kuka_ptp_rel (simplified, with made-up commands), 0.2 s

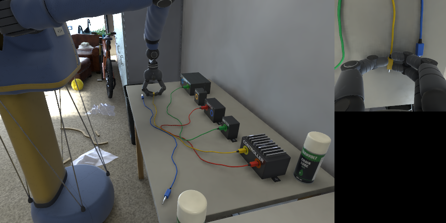R joints 102 6 -121 111 -58 1 15, 595 103 8, 0 0 -100, -100 5 0, 5, tips 0 -15 158, 15 11 159, -15 14 160. Torso joints 731. Base. Camera 583 -1172 571, 7 88 -47, 100 -7 1

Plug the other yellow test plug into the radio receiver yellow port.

PTP_REL {A1 1.81, A2 1.03, A3 0.49, A4 0.21, A5 -0.24, A6 1.90, A7 2.55}
GRIP(0.0)
